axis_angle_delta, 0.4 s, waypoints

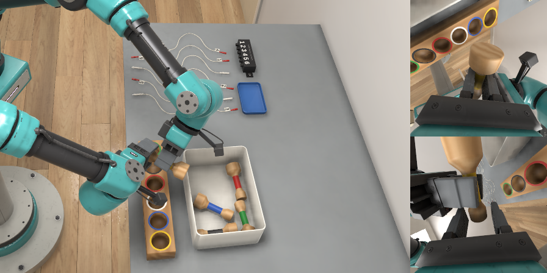R 665 -28 980, 13 92 -38, -13 -36 -92, 47. L 713 -29 974, -23 -59 -78, 6 -81 59, 17. Camera 919 -656 1980, -11 59 -80, 93 33 12

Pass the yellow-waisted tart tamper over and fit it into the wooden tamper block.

right position: 0.0 0.2 0.0; rotation: 0.67 -0.72 -0.17 0.1; gripper: 1.8
left position: 0.0 0.0 0.0; gripper: 0.0
